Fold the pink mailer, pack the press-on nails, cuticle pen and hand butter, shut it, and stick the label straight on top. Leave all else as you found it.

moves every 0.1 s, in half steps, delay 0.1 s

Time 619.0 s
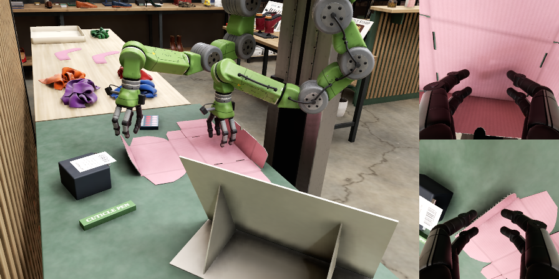C526 R437639539488599488533515593042t518471646i518529646m482529646r482471647e503587596 L519653560499600502445498583065t518539647i518458647m482459647r482540647e594605546

R507496488493522496500 L513494450500462498500i500503500
R508498490495522495500 L513494450500464498500t500492499i500510499m500510499r500489499
R506498490495522495500 L513496450500464498500t500498500i500502500m500502500r500498500
R506498490493522496500 L513498450500462498500t500502500m500499500r500501500
R504498491493522496500 L513500450498462499500t500504500
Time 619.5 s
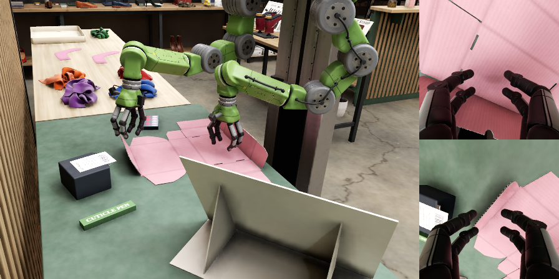C526 R439638536489598485550518584042t518471646i518529646m482529646r482471647e503588595 L522652548500600502421498562054t518534646i518464646m482466646r482534646e597605546

R506500490495522495500 L513500452498464499500
R506500488495522495500 L513500452500464498500
R505498487495522495500 L513502450500462500500
R503498487495522495500 L513502450498464500500
R504500489495522495500 L513502450498464499500
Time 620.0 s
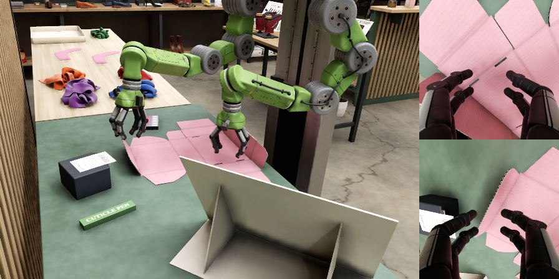C526 R440638532491598482569519570042t518471646i518529646m482529646r482471647e502589594 L525652533500600502404499528059t518538646i518463647m482463647r482537646e599606546

R504500489495522495500 L513502452500464498500
R503500487495522495500 L513502452500462498500
R503502487495522495500 L511502450498462499500
R503500487493522496500 L511502450498464499500
R503500485495522495500 L513500450498464499500
